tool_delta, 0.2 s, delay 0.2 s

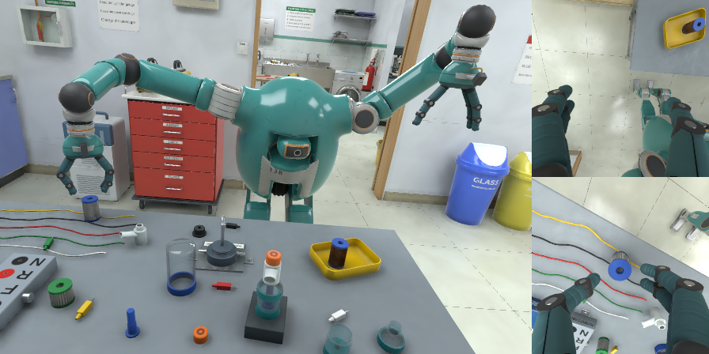R -437 406 790, -1 100 -1, 86 1 50, 56, tips 0 -37 145, 12 36 146, -12 36 146. L 480 163 836, 0 100 0, -100 0 -3, 126, tips 0 75 145, 12 -74 147, -12 -74 147. Base. Camera 500, 3 39 92, 100 -8 0

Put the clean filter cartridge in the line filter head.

R499499518500500500501t500501500i500500500m500500500 L500500500
